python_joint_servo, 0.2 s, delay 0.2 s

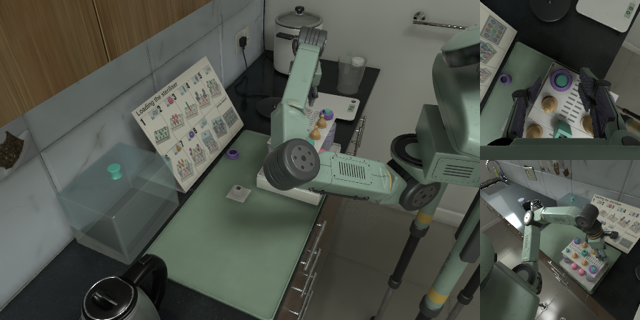R joints -35 110 55 117 62 87 -19, 542 -264 1092, 11 -39 -91, -97 -26 0, 62. Torso joints 616. Base. Camera 461 786 1701, 20 -75 -64, -97 -24 -2
arm.servo_j([-0.609, 1.923, 0.953, 2.036, 1.084, 1.513, -0.324])
arm.gripper.move(0.062)
torso.move(0.616)
base.move(0.000, 0.000, 0.000)

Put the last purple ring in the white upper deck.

arm.servo_j([-0.592, 1.910, 0.998, 1.895, 1.176, 1.597, -0.360])
